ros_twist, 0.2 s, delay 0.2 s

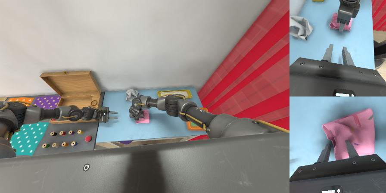R 437 31 16, 14 -1 -99, -6 -100 0, 48. L 431 198 105, 14 -71 -69, -98 1 -21, 30. Base. Head -5 57. Camera 120 -6 839, 54 -5 -84, -9 -100 0

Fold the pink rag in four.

right_twist: {linear: {x: 0.001, y: 0.002, z: 0.014}, angular: {x: -0.21, y: 0.13, z: -0.01}}
right_gripper: {position: 0.048}
left_twist: {linear: {x: 0.000, y: 0.000, z: 0.000}, angular: {x: 0.00, y: 0.00, z: 0.00}}
left_gripper: {position: 0.030}
cmd_vel: {linear: {x: 0.000, y: 0.000}, angular: {z: 0.00}}
head: {pan: 0.00, tilt: 0.00}
